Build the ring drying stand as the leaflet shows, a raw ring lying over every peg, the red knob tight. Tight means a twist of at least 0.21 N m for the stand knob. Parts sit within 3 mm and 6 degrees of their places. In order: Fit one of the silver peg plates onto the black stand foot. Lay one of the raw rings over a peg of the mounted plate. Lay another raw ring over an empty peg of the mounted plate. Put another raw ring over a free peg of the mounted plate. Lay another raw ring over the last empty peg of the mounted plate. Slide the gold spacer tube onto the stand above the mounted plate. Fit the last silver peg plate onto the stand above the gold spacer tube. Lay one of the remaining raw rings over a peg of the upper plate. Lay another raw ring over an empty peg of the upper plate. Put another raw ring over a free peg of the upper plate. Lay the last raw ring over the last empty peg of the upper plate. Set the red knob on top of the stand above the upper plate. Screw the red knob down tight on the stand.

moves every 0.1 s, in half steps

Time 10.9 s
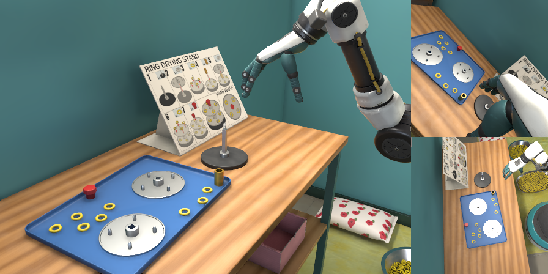C523 R535557447500600500406500534096t515488623i521606624m504606625r487607622l472604602e603574431

R501500498
Rm500498500
Ri498500500m500481499r500489501l500498501
Ri496500500m500456485r500458494l502476507
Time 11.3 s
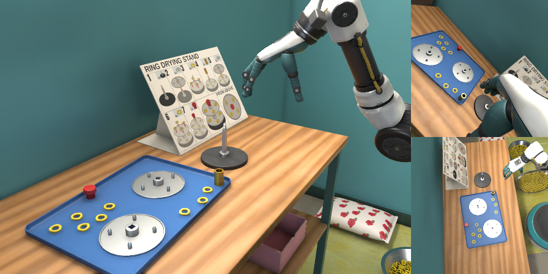C523 R536557447500600500406500534096t515488623i520606624m504596625r487601622l472603603e604573431

Ri495500500m502444462r502436467l506446496
Ri496500500m502457456r503447447l507438468
Rm502480467r502475452l504460454
Rl502486464
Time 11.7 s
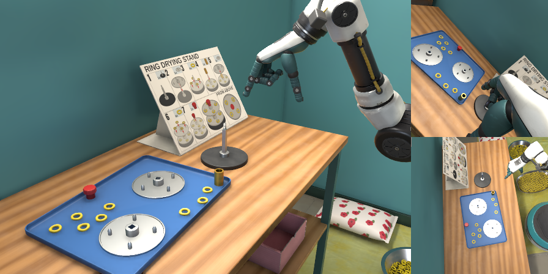C523 R536557447500600500406500534072t515488623i516605624m506544580r490540571l478538570e604573431

Rm500498493
Rm500500495r500500498l501500497
R499496496l501500498
R501482496r500500499l501500498e499482497
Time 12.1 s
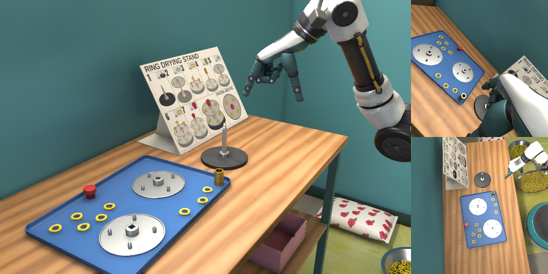C523 R536556447500600500406500534072t515488623i515605624m506543574r490540567l479538563e603573431

R501470498e499468496
R501468498l500500498e504464495
Re502482494
R499500497
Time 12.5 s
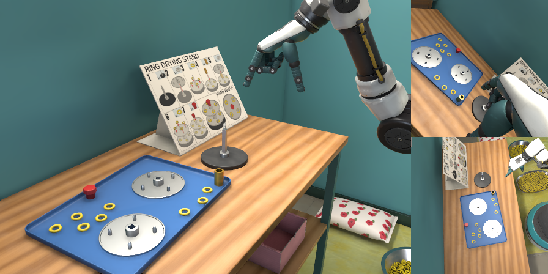C523 R536551447500600500406500534072t515488623i515605624m506544574r490540566l479538561e603568430

Rl500501499
hold
hold
hold
B504502500
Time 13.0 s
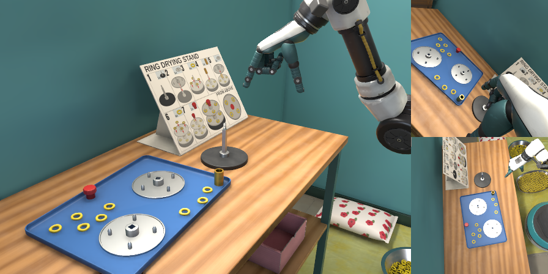C523 R535551447500600500406500534072t515488623i515605624m506544574r490540566l478539560e603568430

B511505499
R497502497 B520509497
B529513496
B537517496
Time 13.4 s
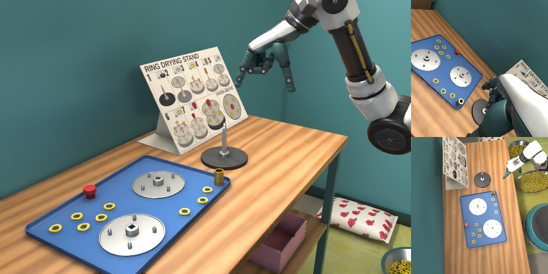C523 R529551447500600500406500535072t515488623i515605624m506544574r490540566l478539560e596568429

B542520496
B546522495
B548522494
B548522494
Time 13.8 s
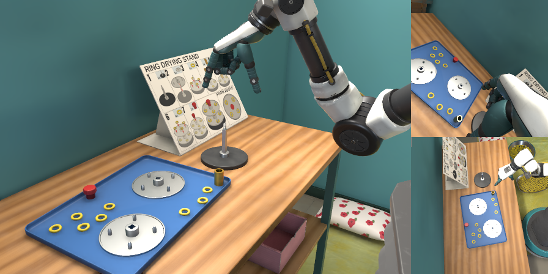C523 R510551447500600500407500536072t515488623i515605624m506544574r490540566l478539560e577568428

B545521495
B541519496
B535516496
B526512497
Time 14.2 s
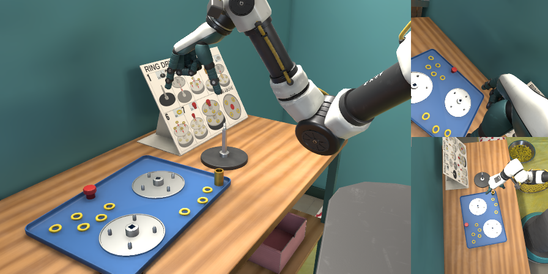C523 R490551445501600500407501537072t515488623i515605624m506544574r490540566l478539560e562567429

B517507498
B508503499
hold
hold
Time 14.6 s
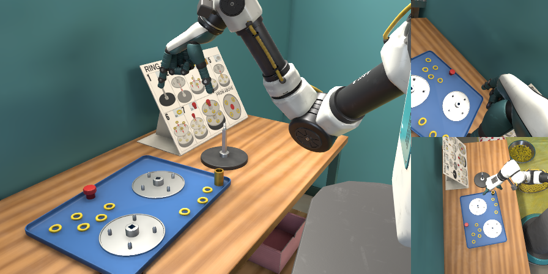C523 R488551446501600500407500538072t515488623i515605624m506544574r490540566l478539560e559567430

hold
hold
R504504506497508501500t500504501i500492501
R509506512495516502500t500512501i500483501
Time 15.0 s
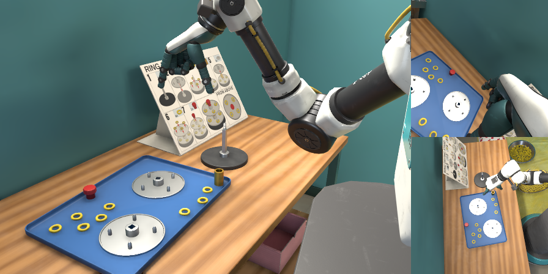C523 R487551446500600500408500539070t515488623i515604624m506544574r490540566l478539560e558567429

R515514524492524506500t500511501i500484501
R519520535491530507500t500513500i500487500
R519520536490534509500t500512500i500486500
R516516531492538512500t500513500i500487500
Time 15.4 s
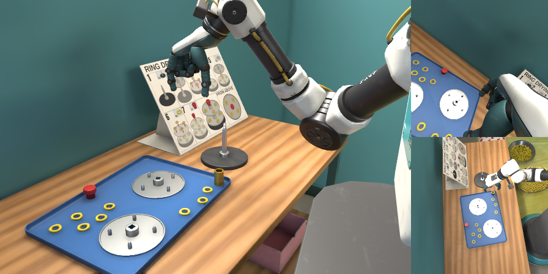C523 R489554451496600494417500555045t515504624i515584625m506544574r490540566l478539560e566567432

R515516529493538514500t500513500i500495500
R518520532493538514500t500511500i500496500
R521522537493538513500t500507500i500492499m500500499r500500499l501500499
R521524542492538512500t500501500i500497500m500500501r501500500l501500500
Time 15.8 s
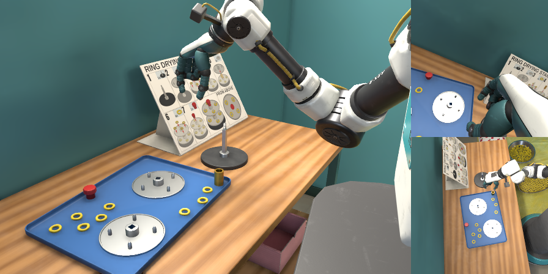C523 R491557456485599492434496575027t515518624i515575625m506543574r490540566l479539560e575567434

R521526543492538512500t500503500i500496500m501500500
R523526542491538514500t501516497i501486497m500500498r500500498l500500498
R526526541493538514500t500505499i500496499m500500499r499500500l500500499
R526528539493538513500t499498500i499505500m500500501l500500501
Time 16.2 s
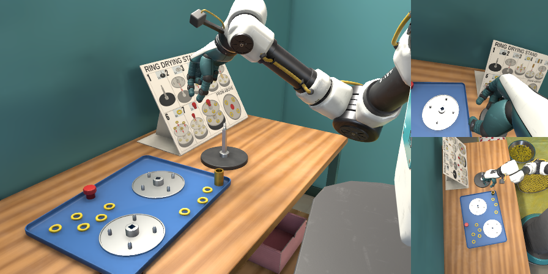C523 R493561464475596491455496589011t516528623i516564623m506543572r490540565l479539558e584564436

R526528539493538513500t499491501i499511502l500500501
R528526535492538512500r500500501
R532526535492538512500
R533526533493538513500
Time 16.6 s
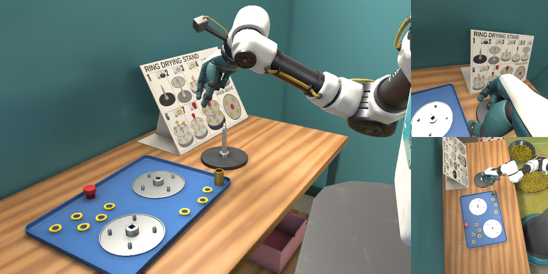C523 R497566470465594494479499598025t515519624i515574625m506543574r490540566l479539560e591562437

R534526529497538514500
R535524525503538516500
R536524524505538515500
R539524522506538513500
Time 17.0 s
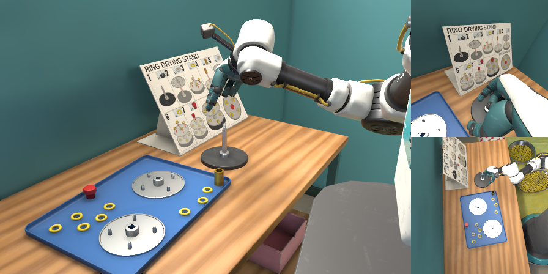C523 R502570475456590504505497600025t515519624i515574625m506543574r490540566l479539560e597562436

R538526520506538513500
R540526519505538515500
R540526519505538515500
R543524517505538515500
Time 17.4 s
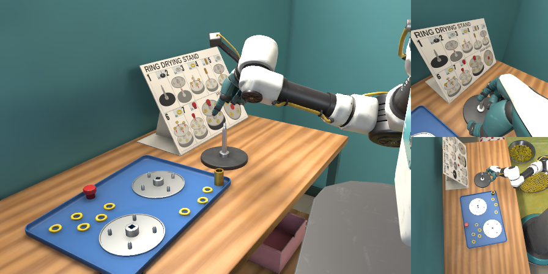C523 R508575479451585519530495595025t515519624i515574625m506543574r490540566l479539560e599567431

R541526515505538515500
R540524514506538513500
R538526514506538513500
R536526513506538513500
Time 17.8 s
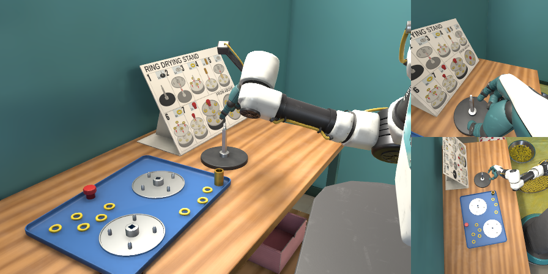C523 R514579482450579535553496585025t515519624i515574625m506543574r490540566l479539560e598574425

R532524511505538515500
R528524512505538515500
R523526513506536513500
R521532512507532511500
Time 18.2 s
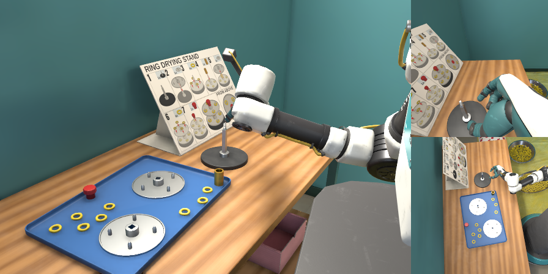C523 R519583484454573550573499569025t515519624i515574625m506543574r490540566l479539560e594580418

R519548518506526508500
R517560523504518506500
R511560523503510503500
R503548514501506503500
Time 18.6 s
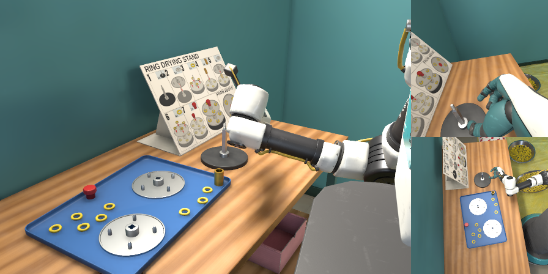C523 R522593488459570558581500558025t515519624i515574625m506543574r490540566l479539560e592583413

R502528507
R501512503
hold
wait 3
R507504505
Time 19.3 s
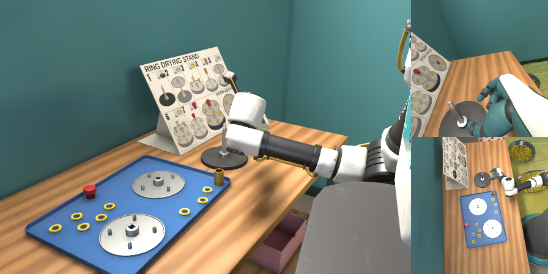C523 R522596489459570559582500557025t515519624i515574625m506543574r490540566l479539560e591584412

hold
hold
hold
R493490495502498501500
R477480487502494501500t500501500
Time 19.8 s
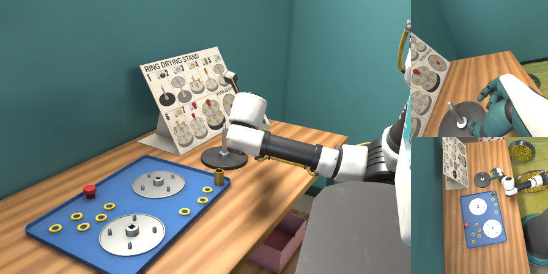C523 R522596489459569559582500557025t515519624i515574625m506543574r490540566l479539560e591584412

R453488472500488500500
R433504463500482500500
R417522453500478500500
R411528451501478503500
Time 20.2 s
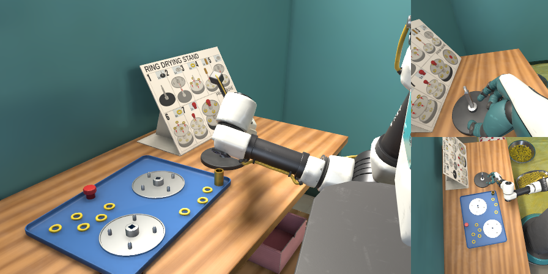C523 R509595482453569555575500566024t515520624i515574625m506543574r490540566l479539560e581589404

R410532449501478503500
R410532449501480503500
R408532448502480501500
R408530450499480502500
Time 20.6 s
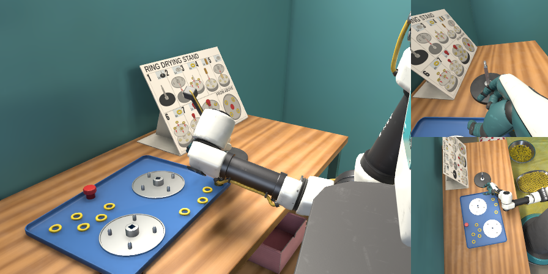C523 R491601472446569548566499575024t515520624i515574625m506543574r490540566l479539560e567592391

R411530451499478502500
R416530455499478502500
R429532462502480501500
R440528472501484503500
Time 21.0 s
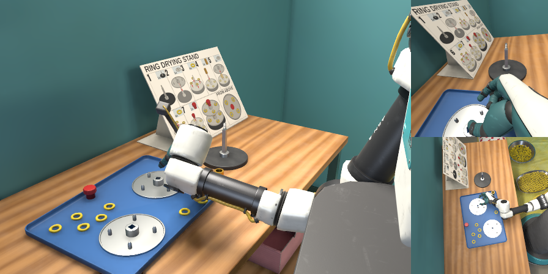C523 R473606463439568541555499583024t515520624i515574625m506543574r490540566l479539560e557591383

R459530483499490502500
R473526492499494502500
R490520499
hold
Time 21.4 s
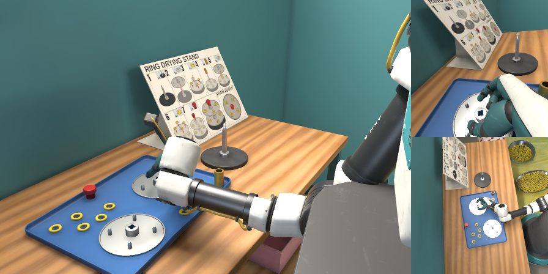C523 R467611461437568538551499586024t515520624i515574625m506543574r490540566l479539560e554590382

hold
hold
R507512505498500499500
R512522508
R512532508
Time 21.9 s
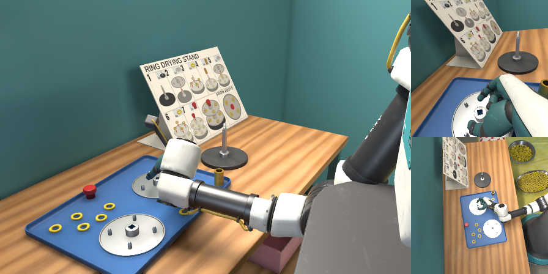C523 R467613461437568537551500586024t515520624i515574625m506543574r490540566l479539560e555590382

R511532506
R505528504
R504522501
R502514501
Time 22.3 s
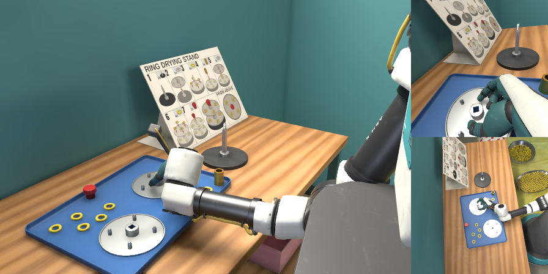C523 R468618462437568537551500586024t515520624i515574625m506543574r490540566l479539560e556591383

hold
R504502501
hold
hold
Rt500504500i500495500
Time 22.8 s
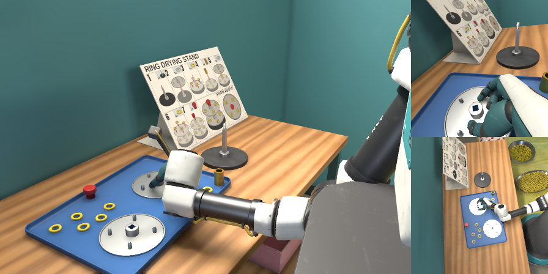C523 R468619462437568537551500586024t515520624i515574625m506543574r490540566l479539560e556591383

hold
hold
Rt500503500i500495500
Rt500503500
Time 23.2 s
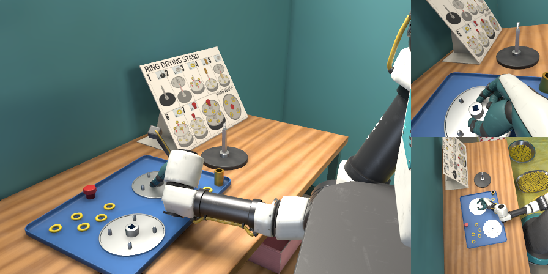C523 R468619462437568537551500586017t515524624i515568625m507543574r490540566l479539560e556591383

Ri500495500
Rt500503500i500498500
Rt500503501i499500500
Ri500501500
Rt501504499i501493498
Rt501517495i503479494m500500497r500501498l500500498
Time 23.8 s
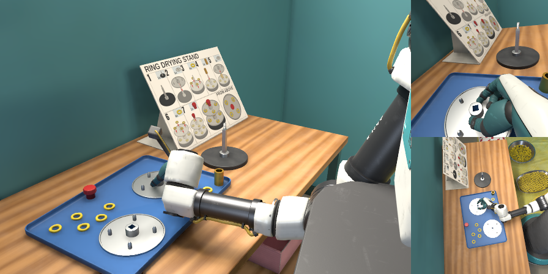C523 R468619462437568537551500586013t515527625i515567626m507543574r490540566l479539560e556591383

Rt503528489i505469488r500500497l501500497
R503488503t503532487i505468486m500500497
R507466505500502500500t504533487i506468486m500500497r500500497l501501497
R518440515500506500500m500500497r500500497
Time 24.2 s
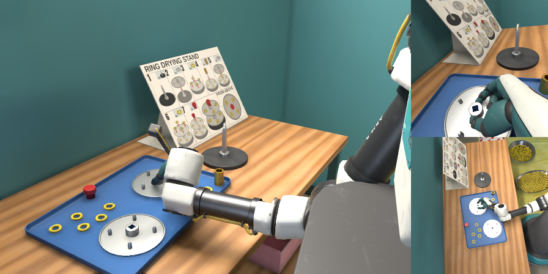C523 R468616462437568537551500586011t514529624i517565625m507543571r490540563l479539556e556591383

R536424530500510500500m500500497l500500498
R551420546500514500500t505532486m500500497r500500497l500500498
R566420558500518500500
R574428565500520500500m500500497r500501497l500501498
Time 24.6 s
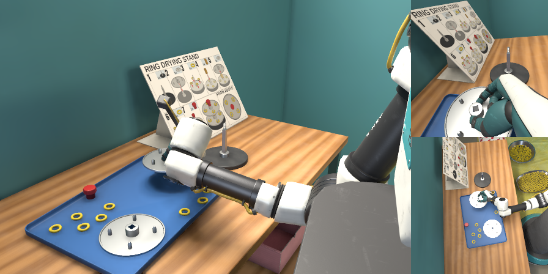C523 R477601469441568542558500581011t515528624i515564625m507544567r490540560l479540554e558590389

R579434569500520500500
R581444571500518500500m500500497r500501498l500501498
R584450575500520500500
R586460575500522500500
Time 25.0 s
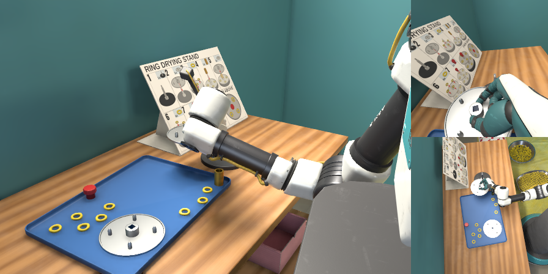C523 R492590483446568549568500573011t515529624i515565625m507544564r490541557l478541552e566588403

R586472575500522500500m500501499r500501499l500501499
R581482570500522500500
R571494562500520500500
R555504547500518500500r499501499
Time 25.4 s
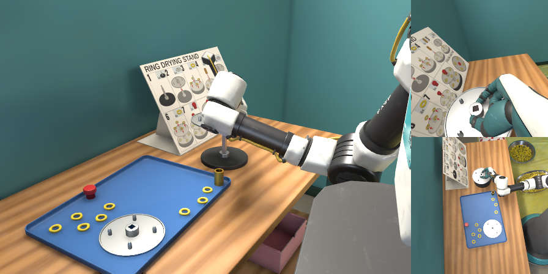C523 R508585496454568557578501563011t515529624i515565625m507544563r490542556l478542551e576582416

R539518533
R523520519500506500500
R512514508
hold
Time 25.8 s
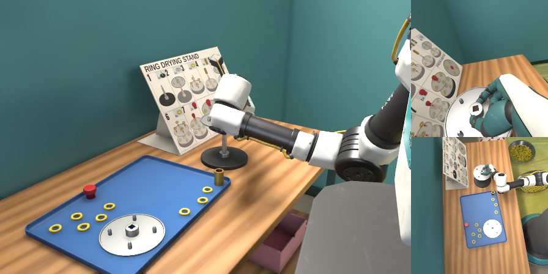C523 R513588501457568559581501559011t515529624i515565625m507545563r489542556l478542551e580581418

hold
hold
R504504501
R504508499503500499500
R504512499504500499500
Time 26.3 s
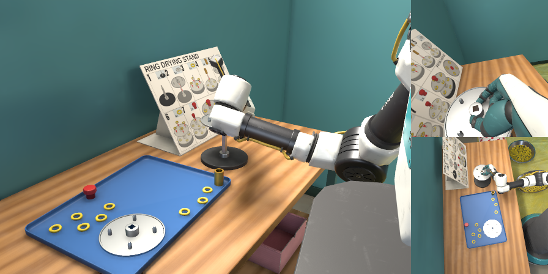C523 R513589501457568560581500559011t515529624i515565625m507545563r489542556l478542551e580581418

R504514499
R506514502
R504516501
R504516501
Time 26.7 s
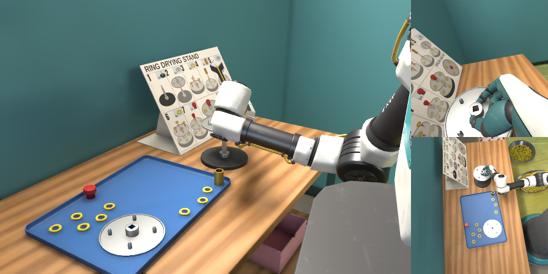C523 R513591501457567560581499559011t515529624i515565625m507545563r489542556l478542551e580582417

R502514501
R504514501
R504514501
R504514501
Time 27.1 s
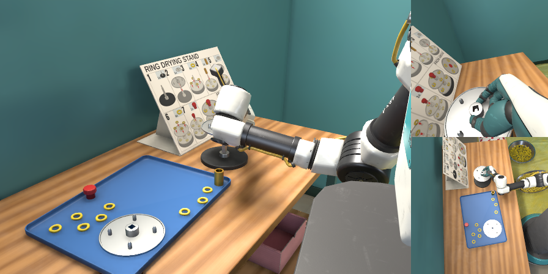C523 R513594501457567560581499559011t515529624i515565625m507545563r489542556l478542551e580582416

R504514501
R504514499
R504514499
R502512501
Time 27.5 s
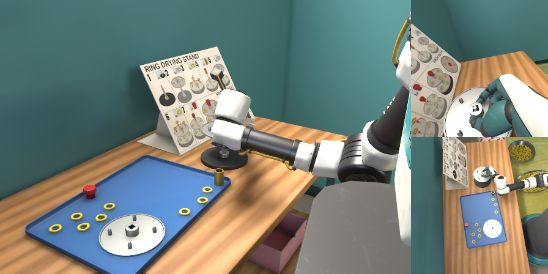C523 R513596501457567560581499559011t515529624i515565625m507545563r489542556l478542551e580583415

R502514501500502500500
R502512501
hold
R504502501
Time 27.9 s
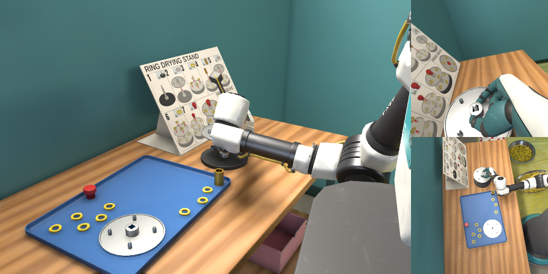C523 R513598501458567561581499558011t515529624i515565625m507545563r489542556l478542551e579583414

hold
hold
R504516501
R504532501
R504548499
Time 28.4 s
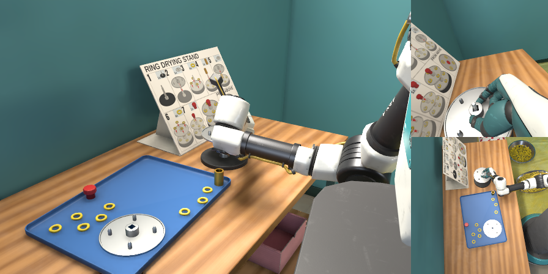C523 R513600501458567561581499558011t515529624i515565625m507545563r489542556l478542551e579584414

R502552501
R504554501
R504550501
R504540499
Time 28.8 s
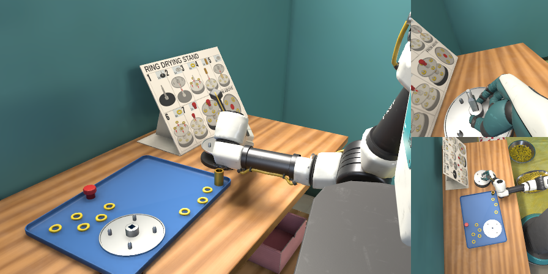C523 R513610501458567561581499558011t515529624i515565625m507545563r489542556l478542551e578585411

R503530499
R503516499
hold
R504502501
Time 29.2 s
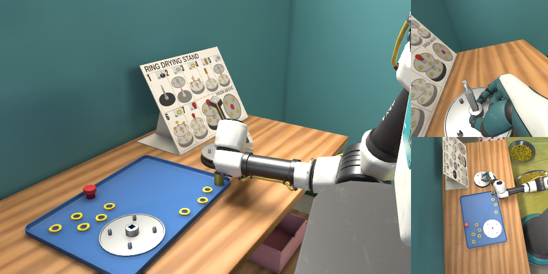C523 R513614501458567561581499558011t515529624i515565625m507545563r489542556l478542551e578586410

hold
hold
Rt502516495i503482494
Rt500501500i500499500
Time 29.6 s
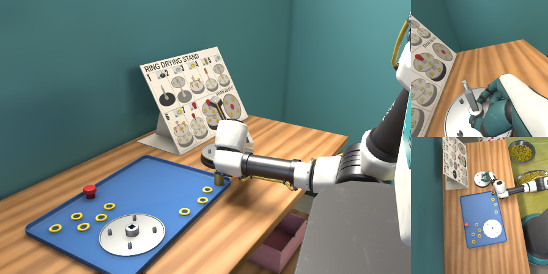C523 R513614501458567561581499558012t515528624i515565625m507545563r489542556l478542551e578586410

Rt500498500i500502500
Rt500497500i500504500
Rt500493500i500508500m500500502r500499502l500499501
Rt500493500i500508500m500500506r501497503l501497503
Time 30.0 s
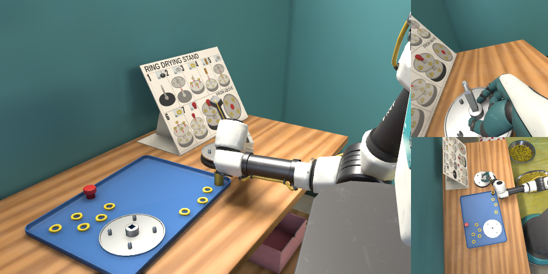C523 R513613501458567561581499558020t515523624i515571625m507544564r490542557l478541551e578586410

Rt500495500i500504500m500498507r500498506l500499504
Rt500499500m499499507r500499504l501498506
R506496496m499500505r500500503
R512484483m500501504r500500502l501499504
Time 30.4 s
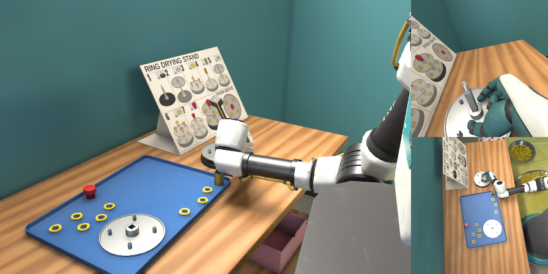C523 R514613500458567561581499558024t515520624i515573625m506543572r490540562l478539557e578586410

R514474467m500500502r500500502
R510474448m500500502r500500502
R499480438r500500502l500500501
R493488438r500500502
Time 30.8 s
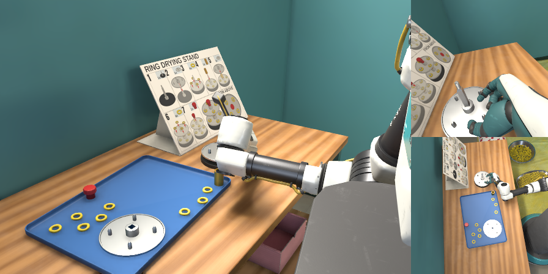C523 R514608490458567561581499558023t515520624i515573625m506543574r490540564l478539559e582588406

R490496445r500500502
R491500459
R495502473
hold
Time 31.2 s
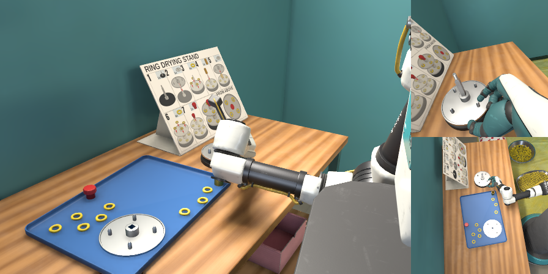C523 R512607482458567561581499558023t515520624i515573625m506543574r490540566l478539559e581591400

hold
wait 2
Rt500497501i500504501
Rt500487502i500515502
Rt500476501i500526500
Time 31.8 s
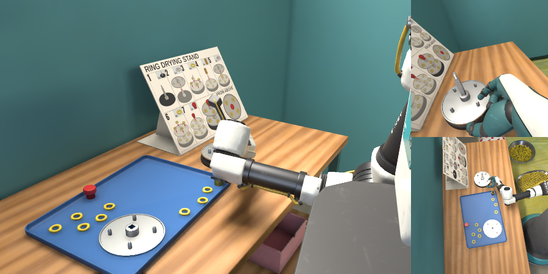C523 R512607482458567561581499558036t515513626i515583627m506543574r490540566l478539559e581591399

Rt500473498i500526497
Rt500480497i500518496
hold
hold
